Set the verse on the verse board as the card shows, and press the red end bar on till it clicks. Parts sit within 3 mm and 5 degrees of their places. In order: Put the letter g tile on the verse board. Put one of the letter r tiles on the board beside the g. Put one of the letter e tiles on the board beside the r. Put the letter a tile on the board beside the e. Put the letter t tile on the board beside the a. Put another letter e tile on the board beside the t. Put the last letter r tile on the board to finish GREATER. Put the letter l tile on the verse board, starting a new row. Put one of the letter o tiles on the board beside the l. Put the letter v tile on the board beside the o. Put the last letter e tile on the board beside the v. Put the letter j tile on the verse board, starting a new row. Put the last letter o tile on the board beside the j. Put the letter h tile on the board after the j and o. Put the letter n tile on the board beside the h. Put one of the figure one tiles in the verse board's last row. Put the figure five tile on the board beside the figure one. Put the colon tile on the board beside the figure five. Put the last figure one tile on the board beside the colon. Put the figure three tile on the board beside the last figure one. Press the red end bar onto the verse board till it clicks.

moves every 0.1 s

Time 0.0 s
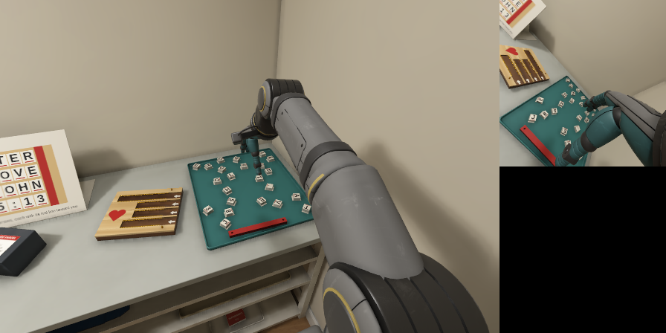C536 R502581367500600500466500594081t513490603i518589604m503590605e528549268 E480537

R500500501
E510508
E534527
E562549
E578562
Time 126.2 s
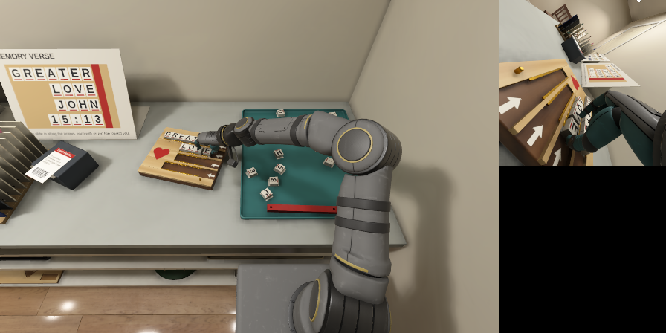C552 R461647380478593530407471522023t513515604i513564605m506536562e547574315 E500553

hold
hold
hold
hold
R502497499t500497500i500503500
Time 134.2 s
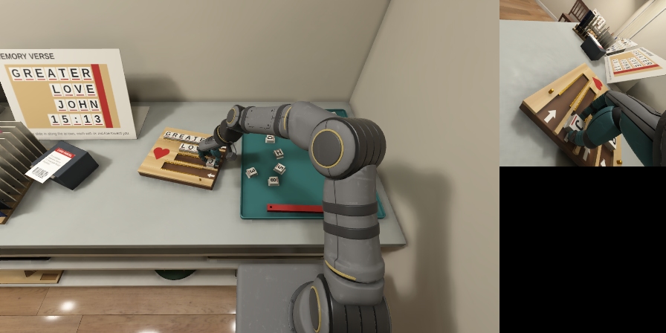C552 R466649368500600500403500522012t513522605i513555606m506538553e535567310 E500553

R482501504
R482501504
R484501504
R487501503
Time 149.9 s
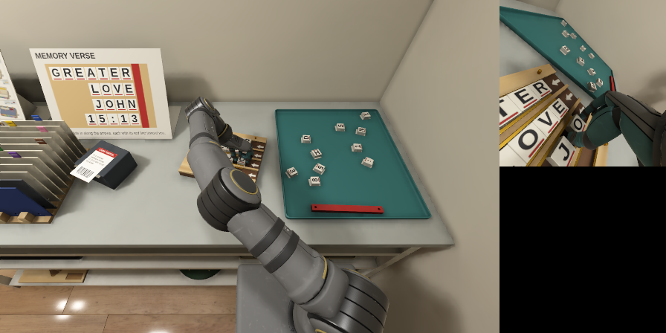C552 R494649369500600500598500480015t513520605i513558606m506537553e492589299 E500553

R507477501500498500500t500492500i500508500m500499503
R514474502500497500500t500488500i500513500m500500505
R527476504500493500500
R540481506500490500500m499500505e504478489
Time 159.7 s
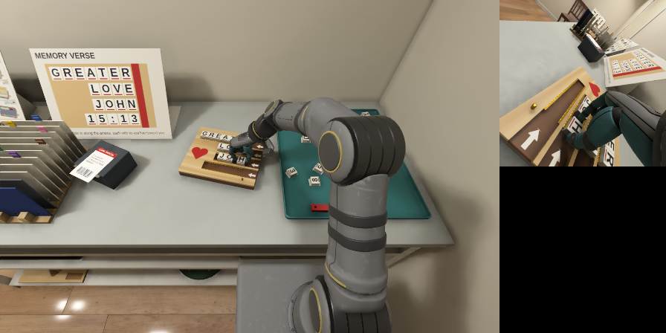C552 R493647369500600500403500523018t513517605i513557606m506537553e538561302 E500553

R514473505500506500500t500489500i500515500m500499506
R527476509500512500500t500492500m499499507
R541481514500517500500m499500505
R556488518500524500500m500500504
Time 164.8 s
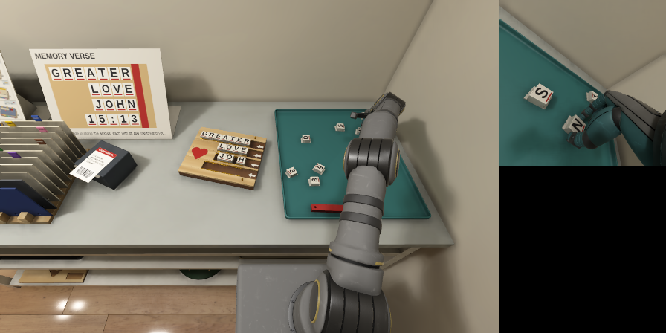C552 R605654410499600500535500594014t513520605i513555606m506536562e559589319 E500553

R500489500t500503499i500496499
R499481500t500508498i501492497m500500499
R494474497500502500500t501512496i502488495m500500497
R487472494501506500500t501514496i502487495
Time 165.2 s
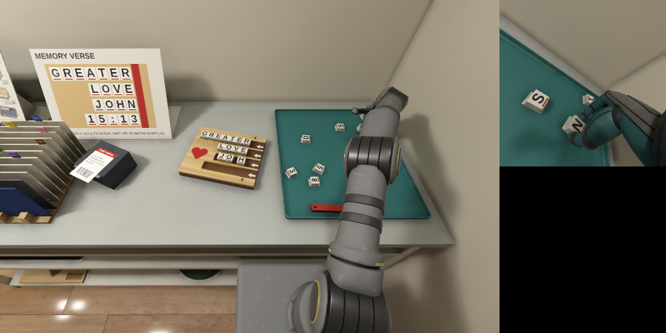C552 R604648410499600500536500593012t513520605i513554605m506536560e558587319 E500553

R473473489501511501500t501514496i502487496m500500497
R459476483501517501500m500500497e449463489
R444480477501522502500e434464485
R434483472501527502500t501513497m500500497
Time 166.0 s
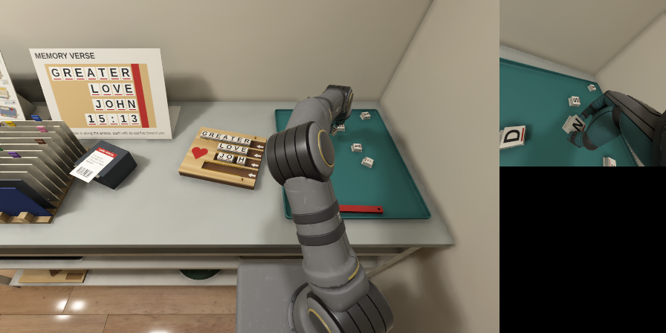C552 R568639395496600505577500564012t513521604i513554605m506536555e520570308 E500553

R424498468502532501500
R424498468502532501500m500501499e434524467
R424499468503531501500e441528466
R423499468503531501500
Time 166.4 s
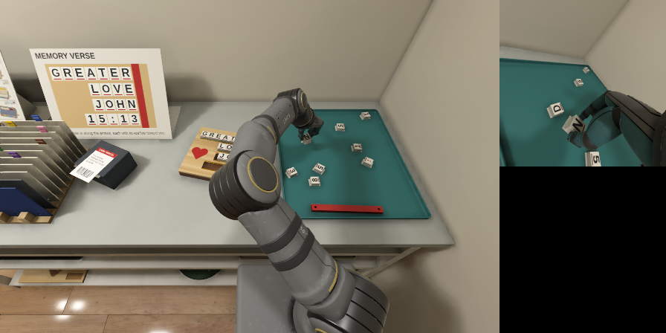C552 R544639385496599510594500535012t513521604i513554605m506537553e499576297 E500553

R423499468503531500500
R423500468503532500500
R425500469502531500500
R429501470502529500500
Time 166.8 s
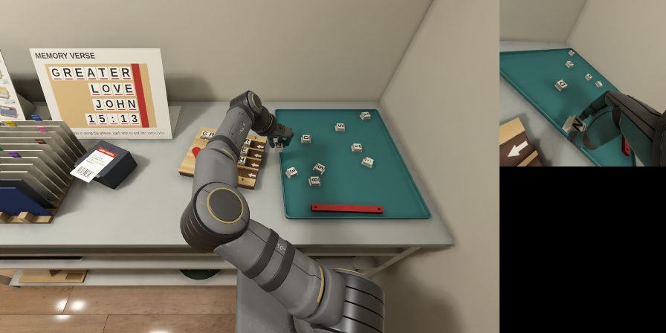C552 R521639375500599514600500502012t513521604i513554605m506537553e488584288 E500553

R439503474502525500500
R451506478501520499500
R467509484500515499500
R480511489500509500500
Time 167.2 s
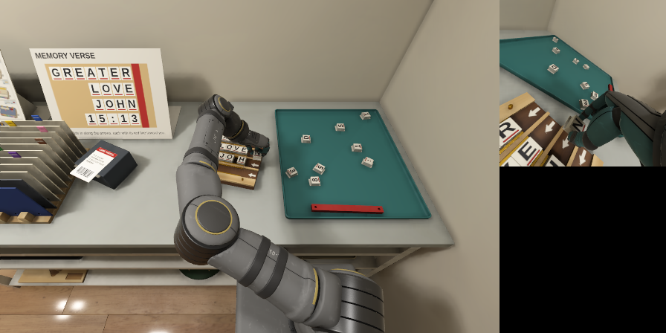C552 R506640368504599516598499480012t513521604i513554605m506537553e484589285 E500553

R491510494
R498507497
hold
hold
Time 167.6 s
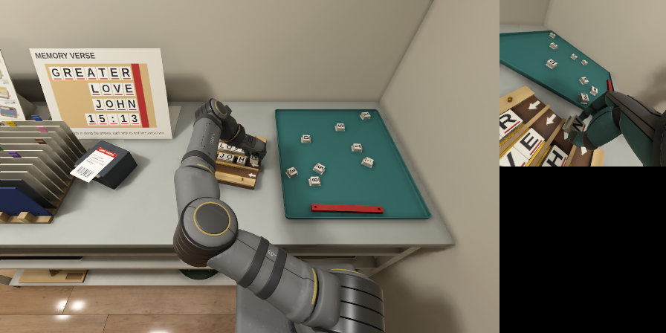C552 R505643367504599516598500478012t513521604i513554605m506537553e484591285 E500553

R501500500
hold
hold
R501500500
hold
R502500500
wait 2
R501500500500501500500
hold
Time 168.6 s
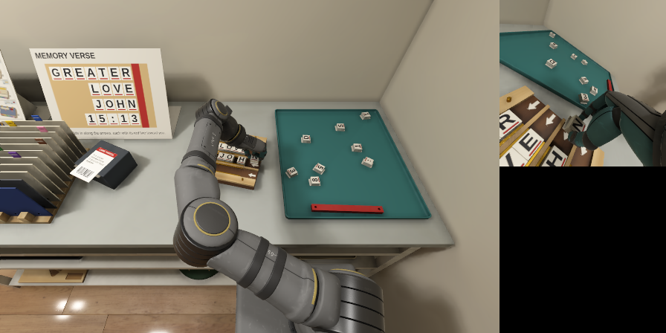C552 R505643367504599516597500478012t513521604i513554605m506537553e484591285 E500553

hold
hold
R502506501
R502512501
R502515501
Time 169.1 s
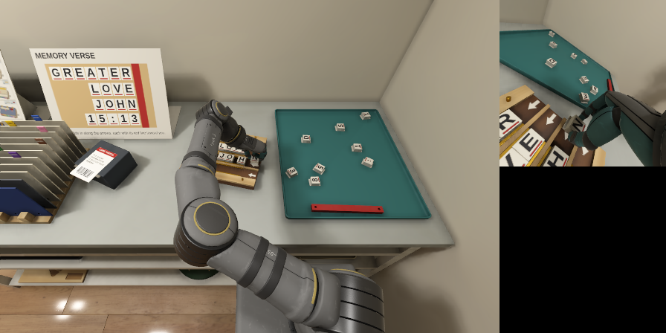C552 R505645367504599516597500477012t513521604i513554605m506537553e483591285 E500553

R501513500
R500509498
R500505496499500501500
R500503498494500502500
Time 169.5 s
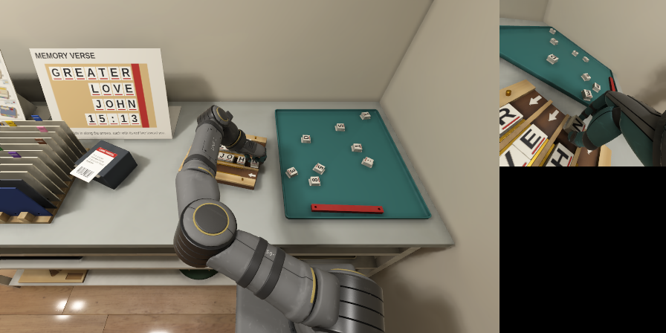C552 R505648366504599516597500477012t513521604i513554605m506537553e483592285 E500553

R501503501489500503500
R501504504487500503500
R499504505488500503500
R494503505492500502500
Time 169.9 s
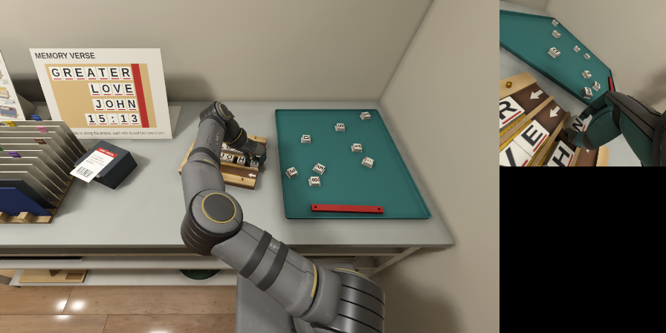C552 R505649367501600504597500477012t513521604i513554605m506537553e486593291 E500553

R490502505
R487501504498500501500
R486500504
R487500504
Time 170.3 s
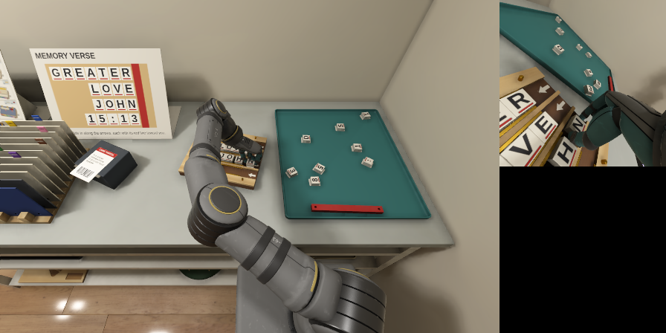C552 R501650368500600500597500477012t513521604i513554605m506537553e487594294 E500553

R490500503
R494501502
hold
hold
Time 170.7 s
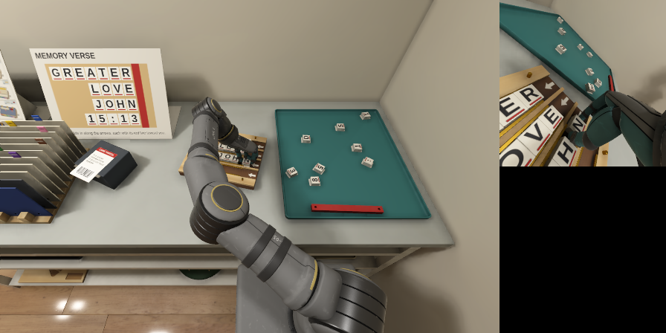C552 R498650368500600500597500477012t513521604i513554605m506537553e488595295 E500553

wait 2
Rt501510498i501490497
R500500501t500503499i500496499
R501500500501500502500t500499500i500501500
R501499500501500505500t500498500i500501500e498497496
R503497500503500510500t500498500i500502500
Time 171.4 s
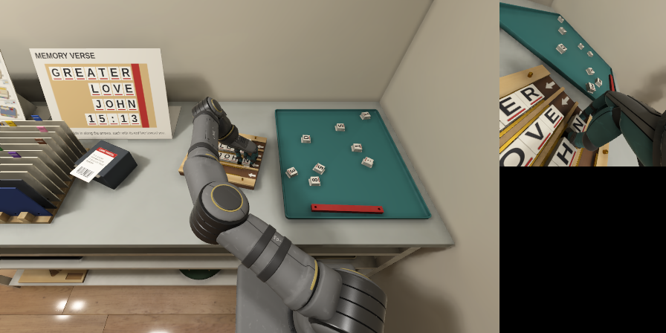C552 R498650368498600500597502477015t513519604i512556606m506537553e488595295 E500553

R504495500504500515500t500498500i500502500
R504494499505500519500t500495500i500507500m500500501
R503494499505500520500t500494500i500507500m500499505
R497496501504500516500t500497500m499500505
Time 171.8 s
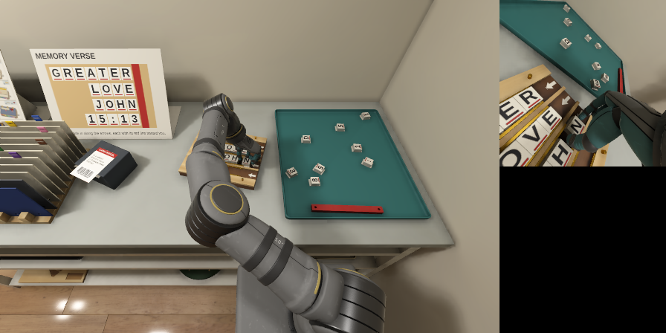C552 R498649368481598505595520478021t513515604i512561606m506537555e488588292 E500553

R491497503502500510500m499500505
R487499504m499500505
R485499504
R487500503m500500502
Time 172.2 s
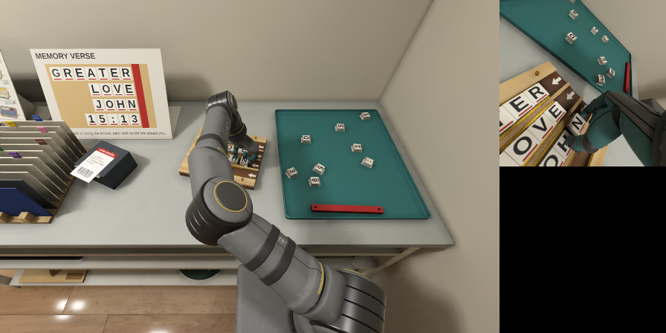C552 R495648369472596506593528478024t513514604i512564606m505536561e489586292 E500553

R491499502m500500501
R495500502
Rm500500501
hold
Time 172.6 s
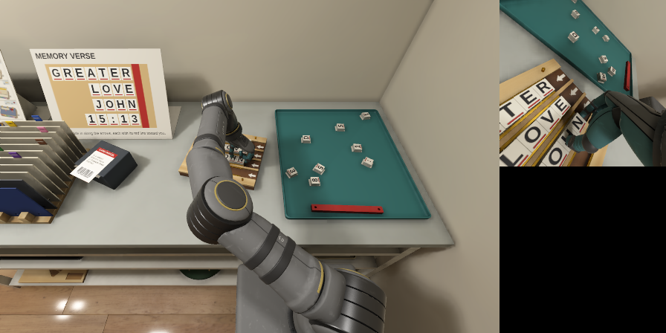C552 R492648370472596506593528478024t513514604i512564606m505536562e489587293 E500553

hold
R501499500
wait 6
R503497500t500495500i501505499
R504494499t500493500i501508499
R504488499t500494500i500507500
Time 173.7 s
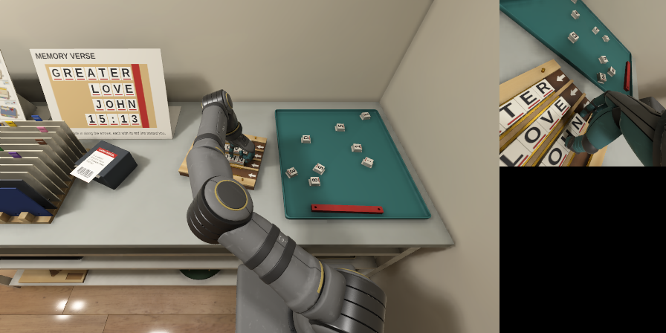C552 R492647370472596506593528478029t513511604i513568605m505536562e489587293 E500553

R504483500i500503500
R508479501500497500500
R515477503500493499500
R529482505500487498500
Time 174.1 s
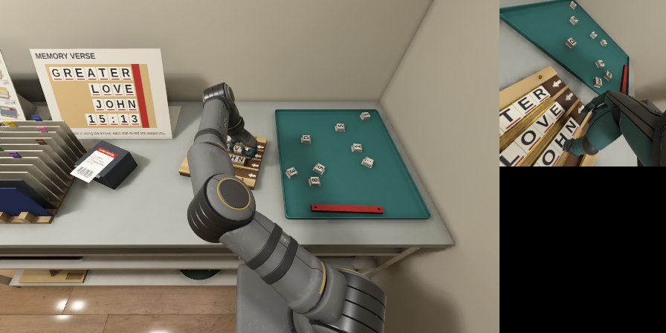C552 R494642370472596506594528480033t512508604i513571605m505536562e490584292 E500553

R543489507500480497500e505488497
R558496510500474495500e506488497
R568498512500468494500e508486498
R574499512500465494500e512483500
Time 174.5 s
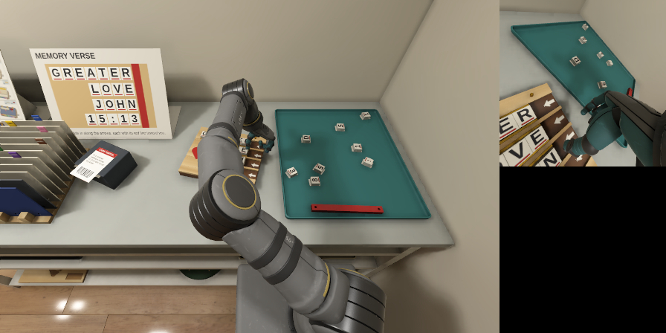C552 R510639373476597499597524504033t512508604i513571605m505536562e492580291 E500553

R577499513501463494500
R579500512502463494500
R579500512503463493500
R579500512504463493500
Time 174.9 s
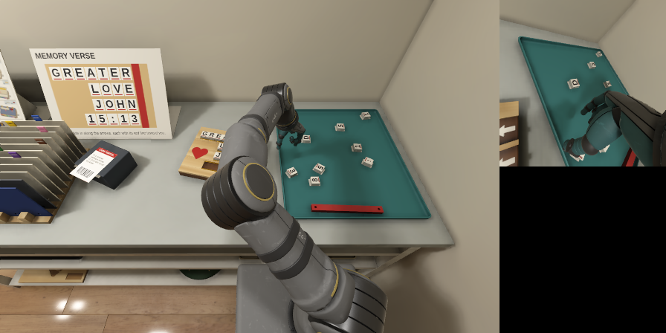C552 R531639376482598492591520538033t512508604i513571605m505536562e499573293 E500553

R579500512504463494500
R579500512505463495500
R579500512505463496500
R578499512506463496500
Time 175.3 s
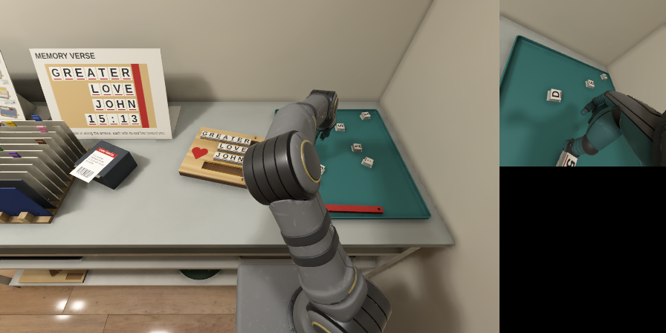C552 R555639380491599491569513571033t512508604i513571605m505536562e515563297 E500553

R578498512507463496500
R577498512507464497500
R574499512508466497500e575501509
R564503511507470498500
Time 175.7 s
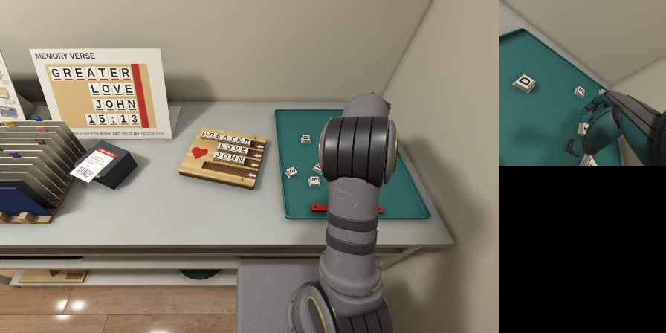C552 R582640384498600494532506594033t512508604i513571605m505536562e539560301 E500553

R553510509506476499500
R538513508505483500500
R526514506504489500500
R514511505
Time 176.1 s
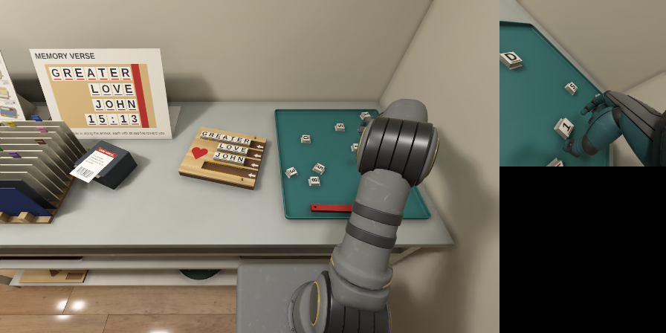C552 R595643387500600499512501599033t513508604i513571605m505536562e553564304 E500553

R507507503
hold
R501501501
hold
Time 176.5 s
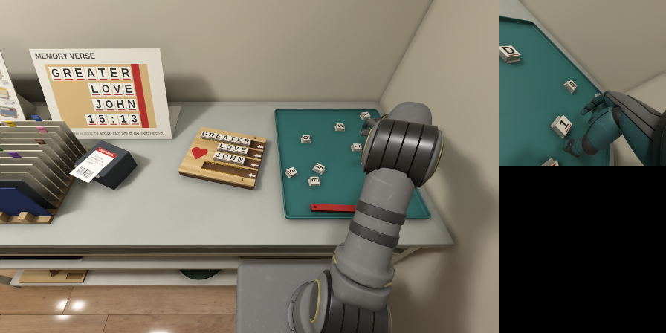C552 R598645388500600500509499600033t513508604i513571605m505536562e555565305 E500553

hold
hold
hold
R499500500
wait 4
R497508502499500501500t500506500i499494500
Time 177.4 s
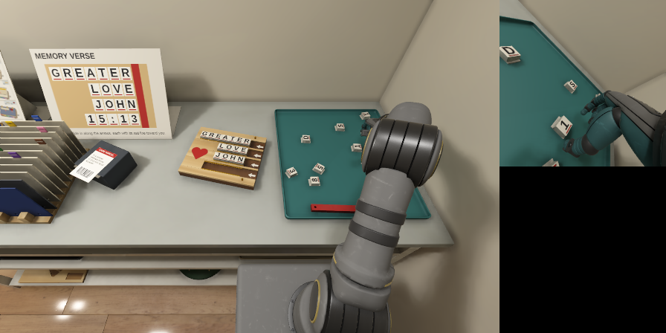C552 R597645388500600501509499600033t513508604i513571605m505536562e555565305 E500553

R494516504499501501500
R493522504i500495500
R494521503t500504500i500495500
R497517501t500504500i500495500
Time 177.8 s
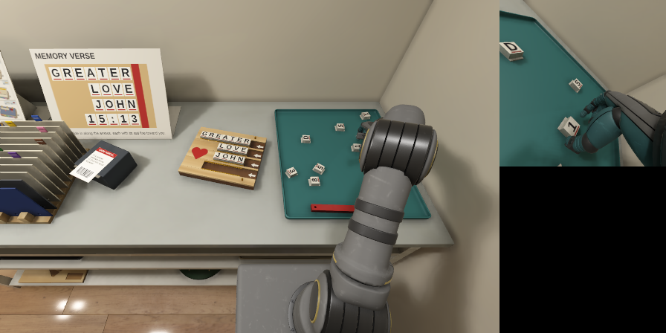C552 R596650389499600500509500600025t513513604i512565605m505536562e555567307 E500553

R499512501
R500507501t500504500i500496500
Rt500504500i500496500
Rt500504500i500496500
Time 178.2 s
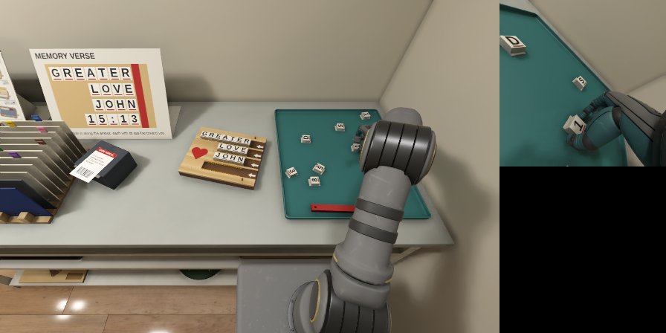C552 R595654389500600500509500600018t513518604i513560605m505536562e556569308 E500553

Rt500504500i500496500
Rt500504500i500496500
R500497500t500504500i500496500
R500490500t500501500i500499500
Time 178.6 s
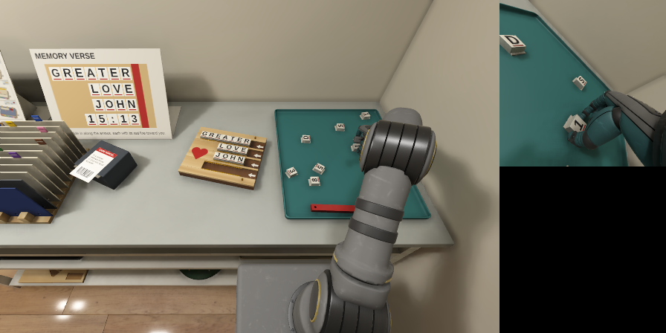C552 R595654389500600500509500600013t513521605i513557605m505536562e556569308 E500553

R499481499500501500500t500504499i501495499m500500499
R494474498499503500500t500509498i501491498m500500497
R486471496499508501500t501512497i502488497
R471472493497515502500m500500497
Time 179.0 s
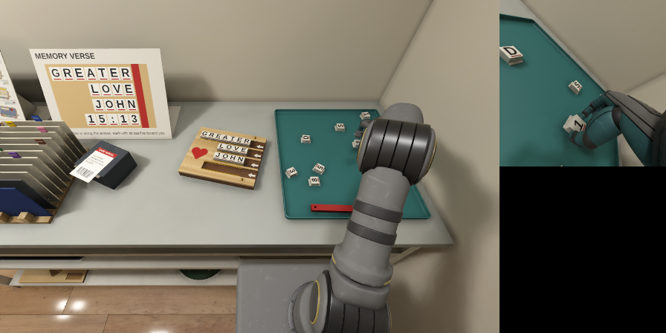C552 R594649389500600499511501599012t513522604i513556605m505536560e553566306 E500553

R456475489496523503500t501513497i501488497m500500497
R440478484495531503500
R430482481495537502500m500500497e419489479
R423487478496541501500e408500477
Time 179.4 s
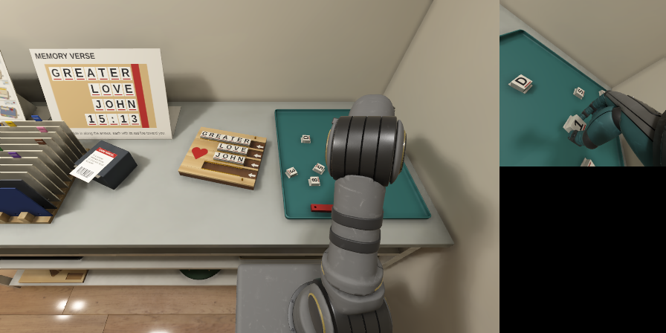C552 R578641384495600495540507592011t513522604i512556605m505537557e536559300 E500553

R421491476497543500500e403514475
R420494474499543498500i502488496m500500498e404526471
R420495473501543496500e409537467
R420496473503542495500e418544464
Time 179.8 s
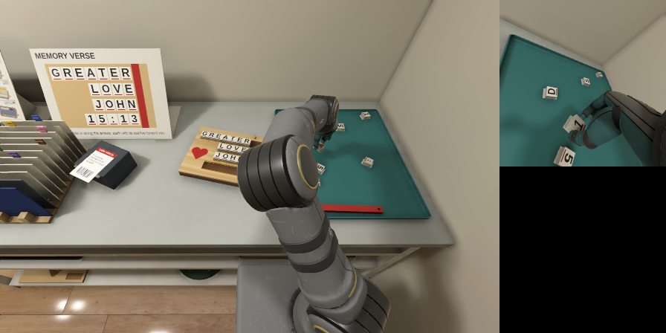C552 R556639377493600495572509569011t513522604i512556605m505537555e507565292 E500553

R419497472505542495500m500501498e430548464
R419499471507541496500e443548465
R419500471508541497500e456546469
R422502471508540497500
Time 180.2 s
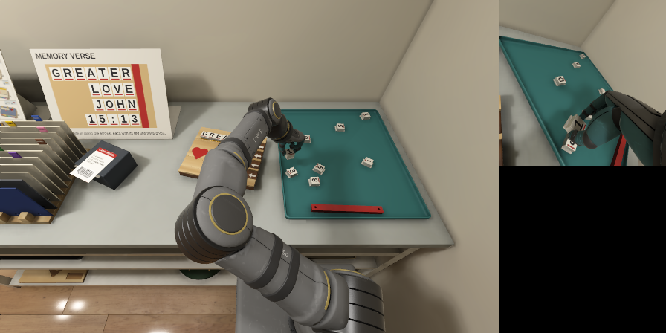C552 R528638368497600505597502526012t513522604i512556605m505538553e487579281 E500553

R426503472508538498500
R436505475507533499500
R449508479506527500500
R466511485504519500500
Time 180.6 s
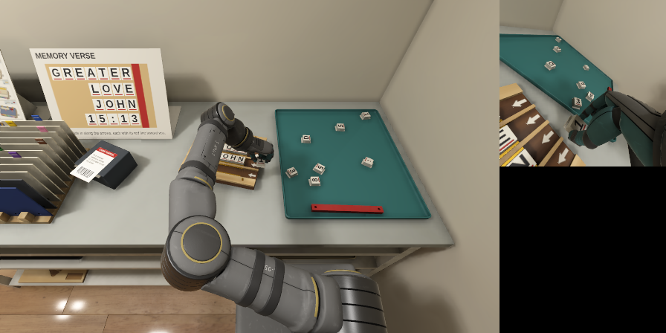C552 R507639360502599514599500488012t513522604i512556605m505538553e481589275 E500553

R480513490502513500500
R491511494
R497508497
hold
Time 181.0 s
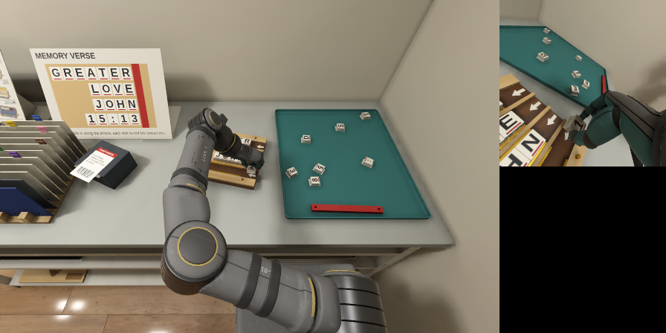C552 R502643357504599516597500477012t513522604i512556605m505538553e480592275 E500553

hold
hold
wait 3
R502499500
hold
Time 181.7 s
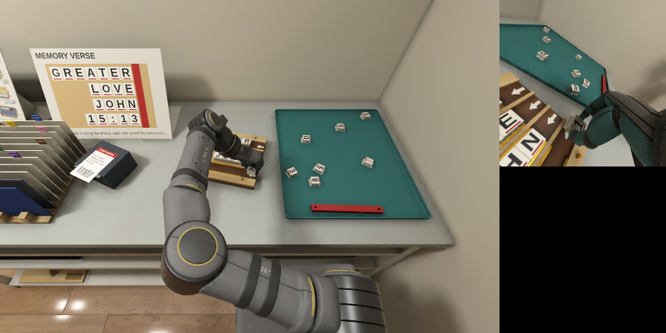C552 R502643357504599516597500477012t513522604i512556605m505538553e480592275 E500553

hold
hold
hold
R502507500
R502513500
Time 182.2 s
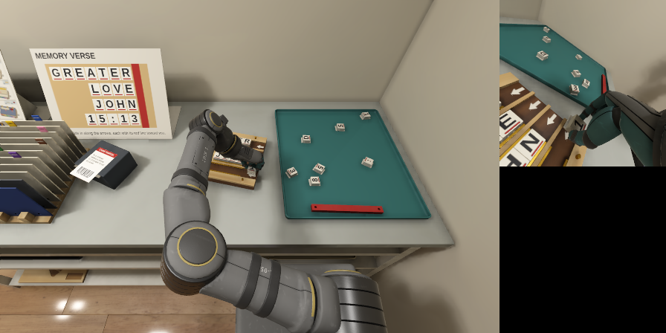C552 R503644357504599516597500477012t513522604i512556605m505538553e480592275 E500553

R502516500
R501513499
R500508498500500501500
R500504497499500501500
